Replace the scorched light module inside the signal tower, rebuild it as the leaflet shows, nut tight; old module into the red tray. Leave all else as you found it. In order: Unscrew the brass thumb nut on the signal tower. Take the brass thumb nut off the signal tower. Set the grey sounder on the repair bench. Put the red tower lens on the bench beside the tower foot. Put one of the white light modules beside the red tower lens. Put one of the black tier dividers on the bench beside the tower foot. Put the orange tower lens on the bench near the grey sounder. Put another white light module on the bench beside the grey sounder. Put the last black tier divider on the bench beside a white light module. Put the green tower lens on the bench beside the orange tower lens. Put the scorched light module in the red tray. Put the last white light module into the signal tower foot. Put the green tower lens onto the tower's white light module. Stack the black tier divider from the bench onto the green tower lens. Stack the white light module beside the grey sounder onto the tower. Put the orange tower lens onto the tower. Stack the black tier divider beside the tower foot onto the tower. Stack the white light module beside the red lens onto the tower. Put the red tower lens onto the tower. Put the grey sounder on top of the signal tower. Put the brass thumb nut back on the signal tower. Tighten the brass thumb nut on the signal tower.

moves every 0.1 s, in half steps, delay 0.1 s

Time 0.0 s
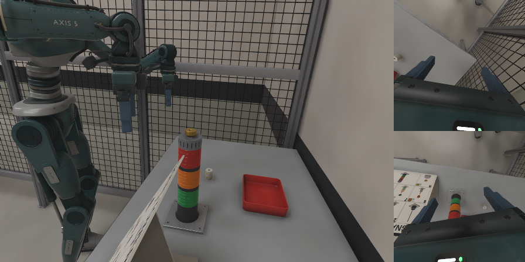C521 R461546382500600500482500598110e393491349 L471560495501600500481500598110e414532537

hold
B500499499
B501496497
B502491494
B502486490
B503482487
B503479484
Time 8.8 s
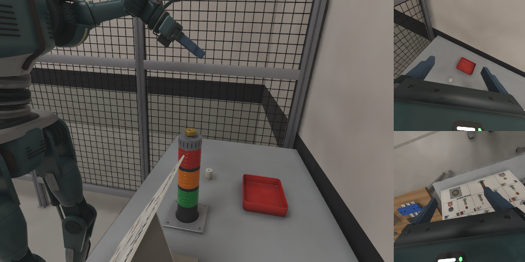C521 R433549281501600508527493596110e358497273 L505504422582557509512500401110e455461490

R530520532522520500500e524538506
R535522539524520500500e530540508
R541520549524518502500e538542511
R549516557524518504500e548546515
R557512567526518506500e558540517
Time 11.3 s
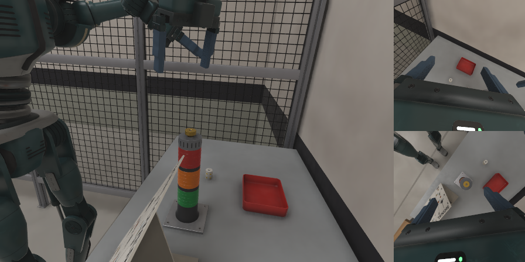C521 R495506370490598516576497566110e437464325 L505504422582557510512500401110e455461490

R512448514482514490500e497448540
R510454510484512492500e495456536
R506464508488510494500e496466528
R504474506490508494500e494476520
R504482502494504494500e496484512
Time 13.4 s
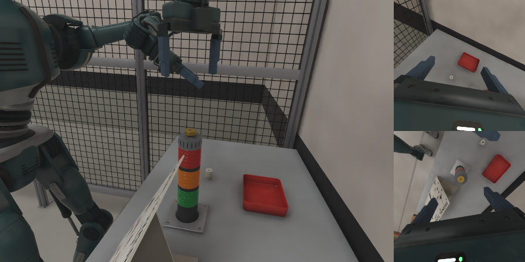C521 R498515374500600500583500556110e435476333 L505526422582557509512500401110e455484490

R500544500e500546500 L500544500e500546500
R500542500e500544502 L500542500e500544500
R500544500e500546502 L500544500e500544500
R500546500e500546500 L500546500e500546500
R500544500e500546502 L500544500e500546500
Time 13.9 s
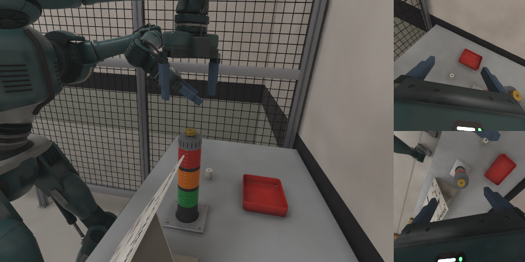C521 R498527374500600500583500556110e435488334 L505539422582557509512500401110e455496490

R500536498e500542504 L500534500e498542500
R500520500e500528506 L500520500e498528500
hold
L500502500
R500502500
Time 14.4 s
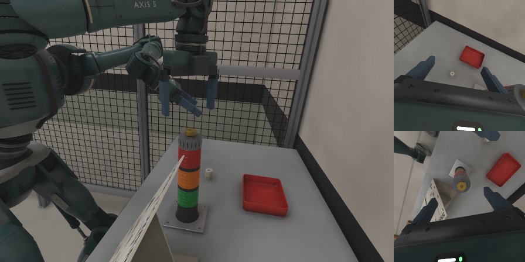C521 R498533374500600500583500556110e435494334 L505545422582557509512500401110e455502490

hold
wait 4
L500500500
hold
R500504500500502500460
R502518504500502500460
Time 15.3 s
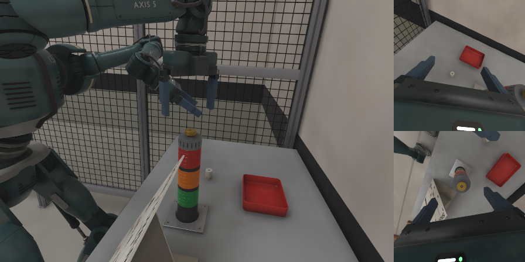C521 R498534374500600500583500556110e435494334 L505545422582557509512500401110e455503490

R504534508498500500460
R506548510498500502460
R506552510500500502460
R502550506500500500460
R500538502500500500468
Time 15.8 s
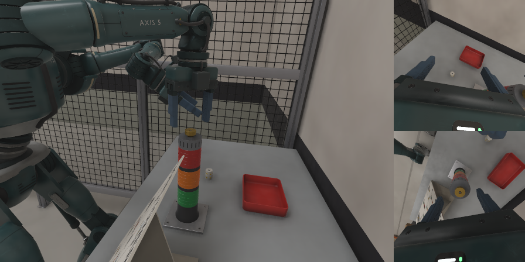C521 R499544376499600500583501555070e437500334 L505545422582557509512500401110e455503490

R500522500
hold
R500502500
R500500500500500500460
R500500500500500500460
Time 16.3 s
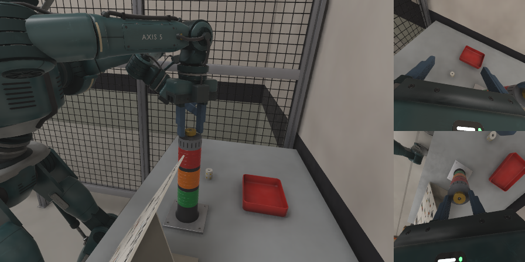C521 R499548376499600500583501555038e438501333 L505545422582557509512500401110e455503490

R500500500500500500467
hold
hold
hold
R498500500500456500500e498498498
R500500500500412500500
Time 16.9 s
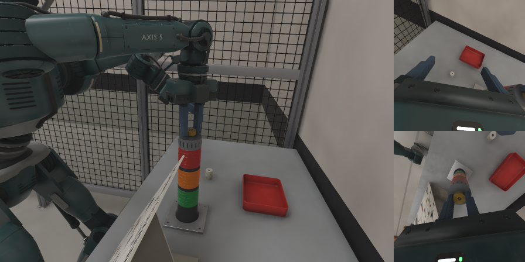C521 R499548376499600500582501558026e437501333 L505545422582557509512500401110e455503490

R500500500500394500500
R500500500500394500500e502506498
R500500500500392500500
R500500500500394500500
R500500500500394500500e500506498
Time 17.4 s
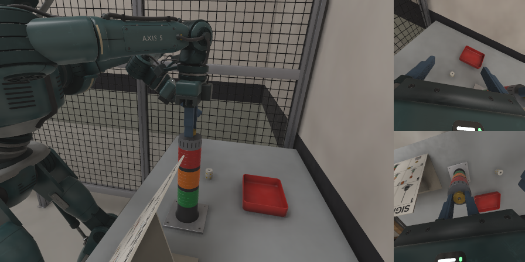C521 R499548376500600499499501600026e438503333 L505545422582557509512500401110e455502490

R500500502500394500500
R500500502500394500500
R500500502500392500500e500504498
R500500502500394500500
R500500502500394500500
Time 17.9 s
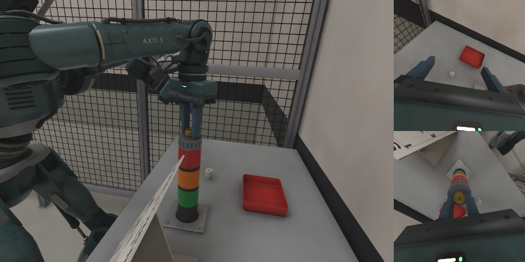C521 R499548376500600499417500555026e438505332 L505545422582557509512500401110e455502490

R500500502500394500500e500504500
R500500502500394500500
R500500502500392500500
R500500502500394500500
R500500502500394500500e500500500
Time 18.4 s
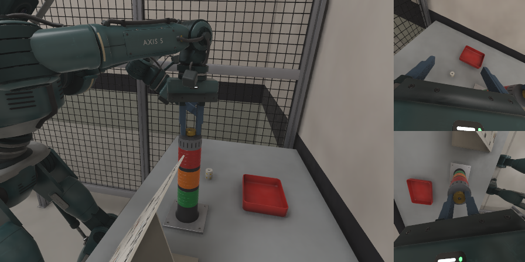C521 R499548376500600500408500462026e439507332 L505545422582557509512500401110e455503490

R500500502500394500500
R498500502500392500500
R498500502500392500500
R498500502500394500500e502502500
R498500502500396500500
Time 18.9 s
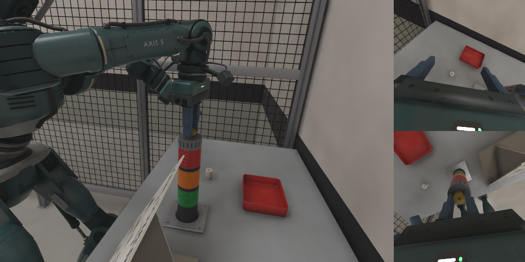C521 R499548376500600500480500402026e439507332 L505545422582557509512500401110e455502490

R498500502500410500500
R498500502500424500500
R498500502500434500500
R498500500500454500500e504520500
hold
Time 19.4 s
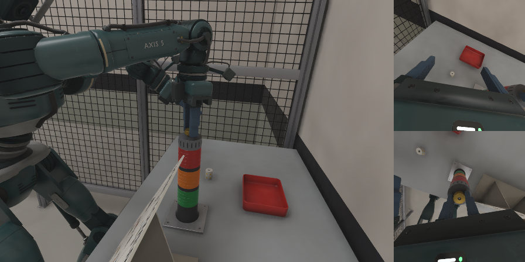C521 R499548376500600500550500414026e440510332 L505545422582557509512500401110e455502490

hold
hold
R500500502500546500510
R500500502500590500509
R500500500500610500500
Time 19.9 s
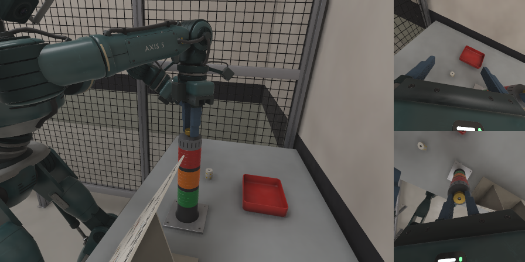C521 R499548376500600500534500406035e440511333 L505545422582557509512500401110e455502490

R500500498500610500500e498492498
R500500498500610500500
R500500500500610500500
R500500500500612500500
R500500500500610500500
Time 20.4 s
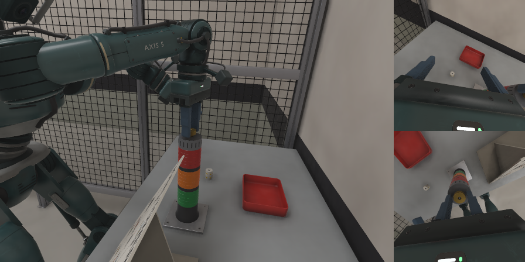C521 R499548376500600500438500421035e440510332 L505545422582557509512500401110e455503490

R500500500500610500500e500492502
R500500500500612500500
R500498500500612500500
R500500500502610500500
R500502500502610500500
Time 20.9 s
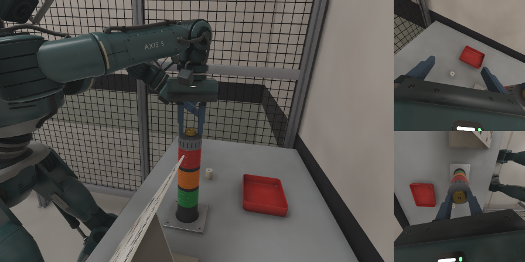C521 R499548376500600499401500511035e440510332 L505545422582557509512500401110e455503490

R500500500500610500500e498494500
R500500500500610502500
R500498500500610500500
R498502500500612500500e498494498
R500500500500610500500
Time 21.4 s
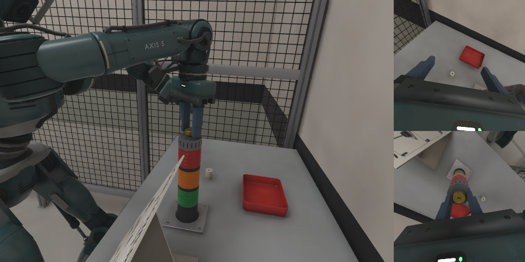C521 R499548376500600499457500590035e439509332 L505545422582557509512500401110e455503490

R500500500500610500500
R500500500500610500500
R500500500500610500500
R500500500502610500500e498496496
R500500500502612500500
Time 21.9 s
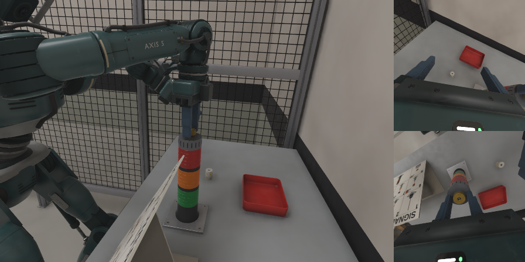C521 R499548376499600499554501584035e439509333 L505545422582557509512500401110e455503490

R500500498500612500500
R500500500500612500500e498492500
R500500500500610500500
R500498500500610500500
R500500500500604500500
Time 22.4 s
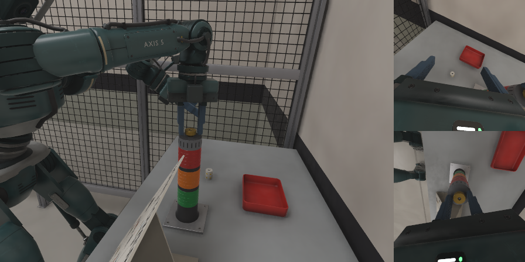C521 R499548376500600500600500499035e439507332 L505545422582557509512500401110e455503490

R500502500500572500500
R500500500500534500500
R500500500500514500500
R500500500500510500500
R500500500500512500500
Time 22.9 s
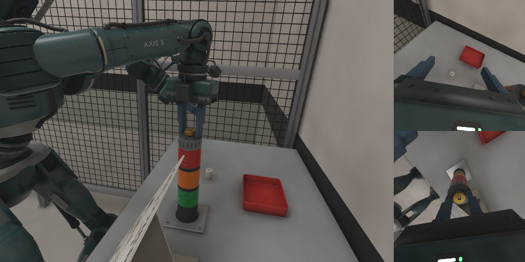C521 R499548376500600500589500454035e439508332 L505545422582557509512500401110e455503490

R500500500500512500500
R500500500500512500500
R500500500500512500500e498492500
R500500500500512500500
R500500500500512500500
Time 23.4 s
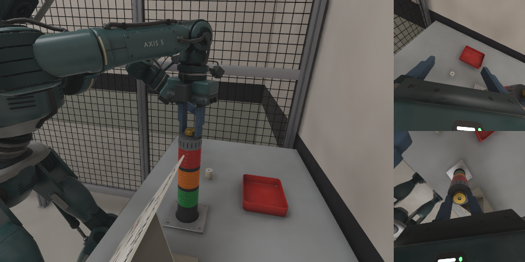C521 R499548376500600500583500444035e439507332 L505545422582557509512500401110e455503490

R500500500500512500500
R500500500500512500500
R500500500500512500500
R500500500500512500500
R500500502500510500500
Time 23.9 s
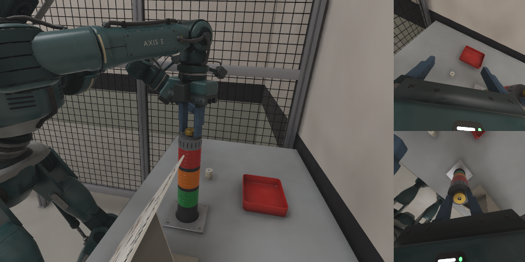C521 R499548376500600500576500435035e439507332 L505545422582557509512500401110e455503490

R494504512498506502500e492464512
R492506514498506502500e482424526
R500498496500510500464e472408530
R502494490502478498500e478438520
R502492492502430498500e492480502
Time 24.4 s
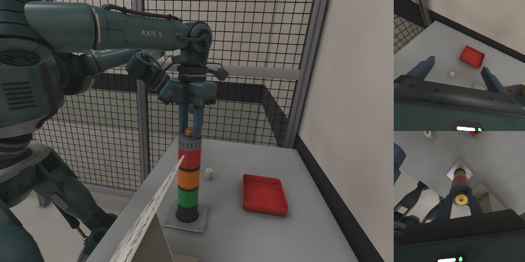C521 R499549376499600499572500431029e435492337 L505545422582557509512500401110e455503490

R500496498502400500500e502506494
R500496498500392500500
R500496498500392500500
R500496498500390500500e504510494
R500496498500392500500
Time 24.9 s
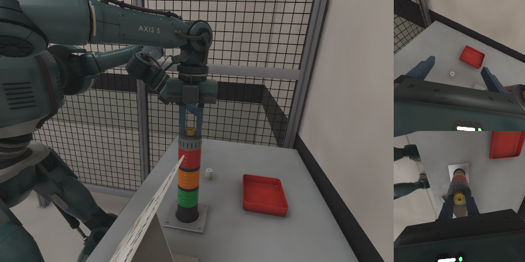C521 R499549376500600500599500515027e435495335 L505545422582557509512500401110e455503490

R500496498500392500500
R500496498500390500500e504508496
R500496500500392500500
R500496500500390500500
R500496500500392500500e502508498
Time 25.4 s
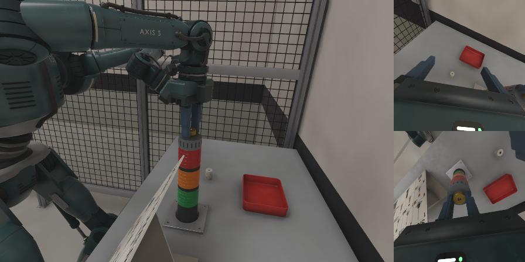C521 R499548376500600500540500592027e437498334 L505545422582557509512500401110e455502490

R500496500500394500500
R500496500500392500500
R500496500500392500500e502506500
R500496500500390500500
R500496500500390500500
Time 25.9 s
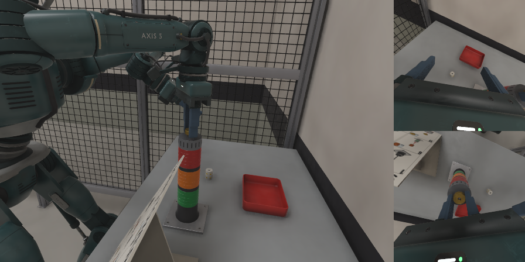C521 R499548376499600500445500584027e437500333 L505545422582557509512500401110e455502490

R500496500500392500500e500506498
R500496500500392500500
R500496500500392500500
R500496500500390500500e500502500
R500496500500392500500
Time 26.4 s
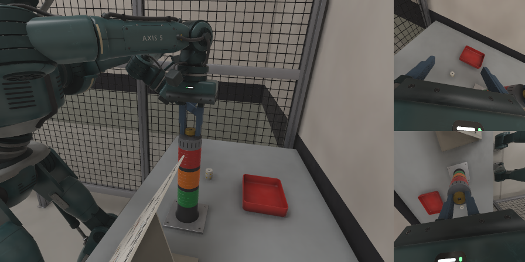C521 R499548376499600499400499499027e438502333 L505545422582557509512500401110e455502490

R500496500500392500500
R500496500500390500500e500504498
R500496500500392500500
R500496500500392500500
R500496500500390500500e500504500
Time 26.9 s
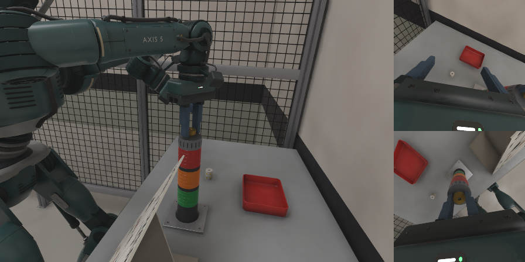C521 R499548376500600499446499416027e438504333 L505545422582557509512500401110e455502490

R500496500500392500500
R500496500500392500500
R500496500500394500500e500502500
R500496500500428500500
R500496500500468500500
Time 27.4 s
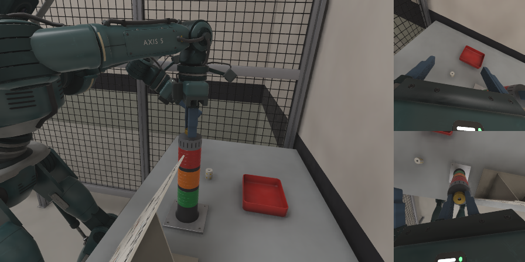C521 R499548376500600500539500408027e439505332 L505545422582557509512500401110e455503490

hold
hold
R500496500500546500510
R500496500500590500508
R498498500500608500500e500492502
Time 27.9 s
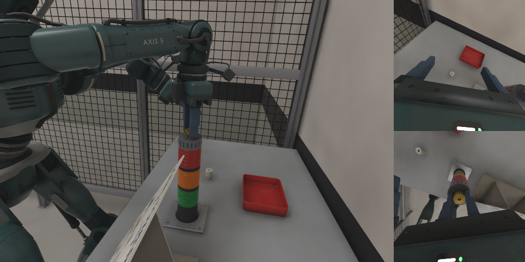C521 R499548376500600500524500403035e439505332 L505545422582557509512500401110e455502490

R498502502500608500500
R500502500500608500500e498490502
R500502500500608500500
R500500500500610500500
R500500500500608500500e498492502
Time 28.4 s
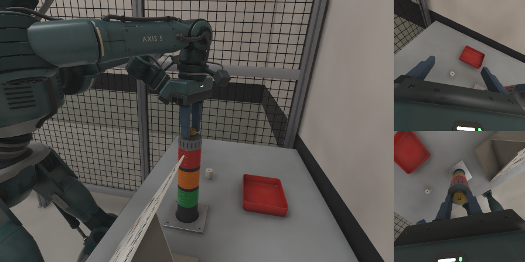C521 R499548376500600499432500427035e438503333 L505545422582557509512500401110e455503490

R500500500500608500500
R500500500502610500500
R500500500502610500500e498490502
R500500498500608500500
R498498500500608500500
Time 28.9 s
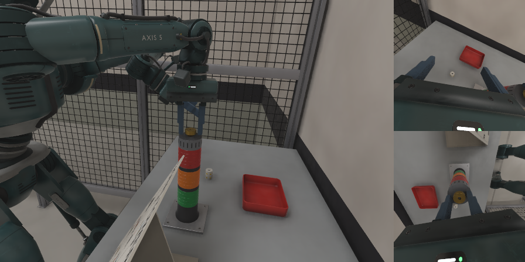C521 R499548376500600500402500518035e437501333 L505545422582557509512500401110e455503490

R498500500500608500500
R500500500500608500500e498490504
R502500500500610500500
R500500500500610500500e496488504
R500500500502608500500
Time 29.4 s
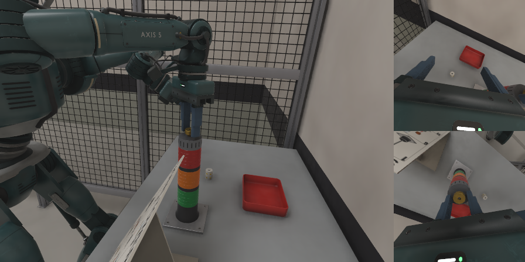C521 R499548376500600499463501593035e437499334 L505545422582557509512500401110e455503490

R500500500502608500500
R500500498500608500500e496488504
R500500498500608500500
R500498500500610500500
R500500500500610500500e496488506
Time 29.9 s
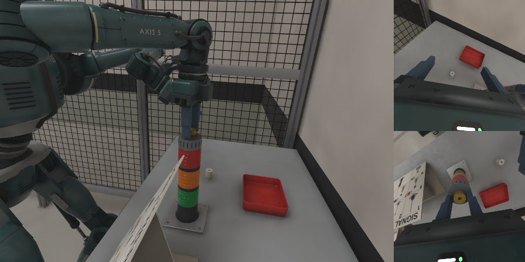C521 R499548376500600499557500582035e436497334 L505545422582557509512500401110e455503490

R500500500500608500500
R500498502500608500500
R500500500502608500500e496486506
R500500500500610500500
R500500500500610500500
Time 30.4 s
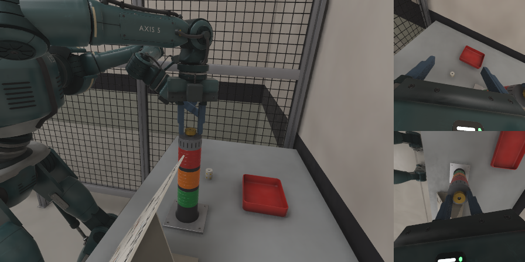C521 R499548376500600500600500496035e435493336 L505545422582557509512500401110e455503490

R500500500500608500500e494486508
R500500498500594500465
R500498500500520500500
R500500500500440500500
R502500500500398500500e502512492
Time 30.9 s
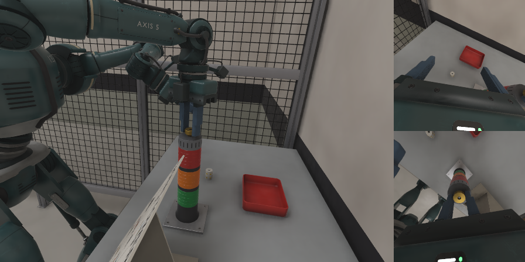C521 R499548376499600500582500443027e435492337 L505545422582557509512500401110e455503490

R500500500500390500500
R500500500500390500500
R500500500500392500500e502508494
R500500500500392500500
R500500500500392500500
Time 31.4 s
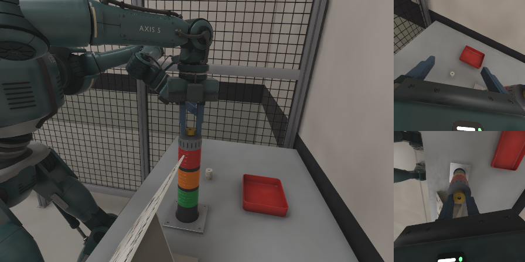C521 R499548376499600499593501537027e436495335 L505545422582557509512500401110e455502490

R500500500500392500500e502510494
R498500500500390500500
R498500500500390500500
R498500500500390500500e502508496
R498500500500392500500
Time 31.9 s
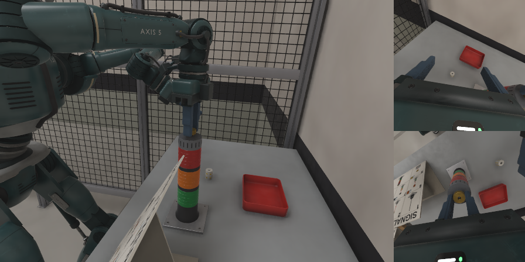C521 R499548376500600499519501598027e437498334 L505545422582557509512500401110e455503490

R498500500500392502500
R498500500500392502500e500508496
R498500500500392500500
R498500498500392500500
R498500498500392500500e502504498
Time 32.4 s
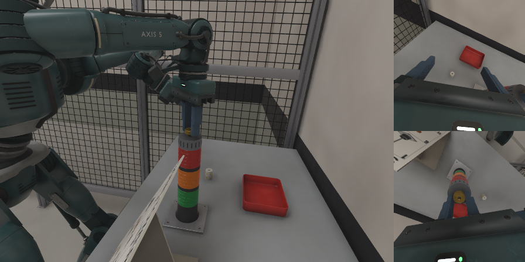C521 R499548376500600500428500569027e437501333 L505545422582557509512500401110e455503490

R498500498500392500500
R498500498500390500500
R500500498500392500500
R500500498498392500500e500504500
R500500498498392500500
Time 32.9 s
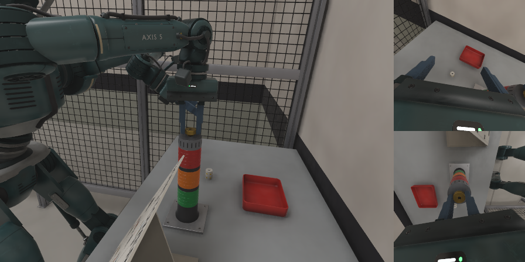C521 R499548376500600500403500476027e438503333 L505545422582557509512500401110e455503490

R500500498500394500500
R500500498500392500500e502504498
R500500498500390500500
R500500500500392500500
R502500500500390500500e500504502
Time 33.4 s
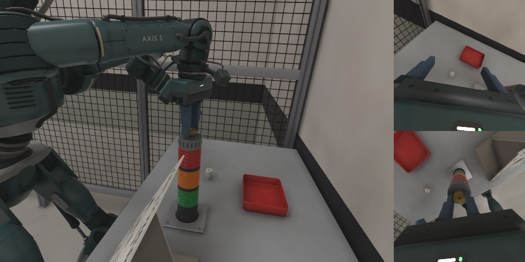C521 R499548376499600500467500406027e438505332 L505545422582557509512500401110e455502490

R502500500500392500500
R502500500500398500500
R502500500500436500500
hold
hold
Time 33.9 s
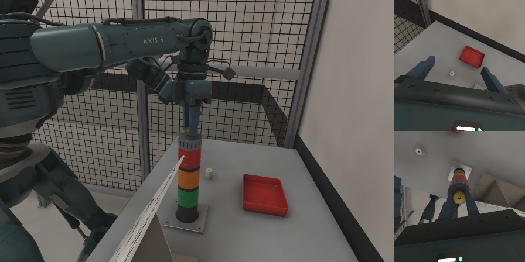C521 R499547376499600500543500410027e439506333 L505545422582557509512500401110e455503490

R502500502500500498500
hold
hold
R502500502500544500510e498492502
R502500502500590500508
R500500500500608500500
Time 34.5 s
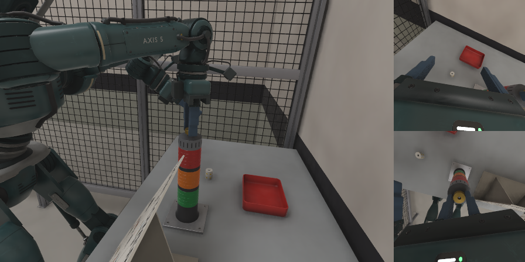C521 R499547376499600500514500401036e439505333 L505545422582557509512500401110e455502490

R500502500500610500500e498494500
R500500500500608500500
R500500502500608500500
R500500500500610500500e496490500
R500500498500610500500
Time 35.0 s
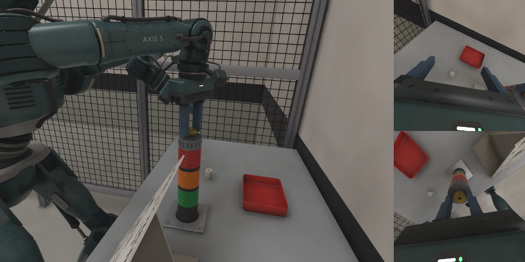C521 R499548376499600500424500435035e438503333 L505545422582557509512500401110e455503490

R500498500500608500500
R500500502500608500500
R500500500500610500500e498490502
R500500500500608500500
R500500500500608500500
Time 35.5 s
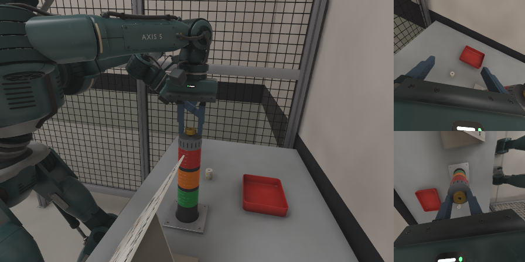C521 R499547376500600500404500529035e438501333 L505545422582557509512500401110e455503490

R500500500500608500500e498490504
R500500498500608500500
R500500500500608500500
R500500500500610500500e498490504
R500500500502610500500
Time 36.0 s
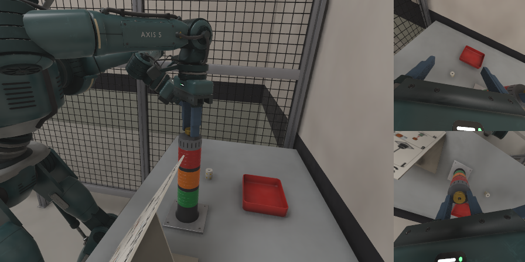C521 R499548376500600499472501596035e437499334 L505545422582557509512500401110e455503490

R500500500502608500500e496486502
R500500498500608500500
R500498498500608500500
R500500500500608500500e496490504
R500500500500608500500
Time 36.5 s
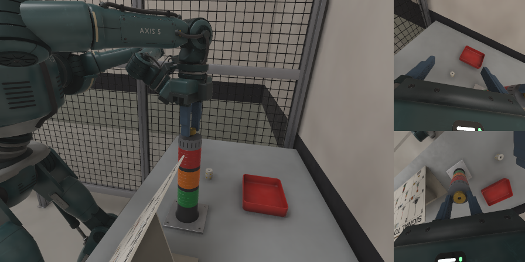C521 R499548376500600499565501576035e436496334 L505545422582557509512500401110e455502490

R500500502500608500500
R500500500502608500500e496488506
R500500500502608500500
R500498500500608500500
R500500500500608500500e496486508
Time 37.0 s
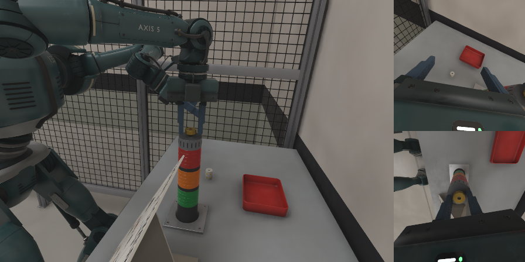C521 R499547376500600500599500486035e435494336 L505545422582557509512500401110e455503490

R500500498500610500500
R500500500500596500465
R500500500500518500500
R500500500500440500500e500502496
R500500498500400500500
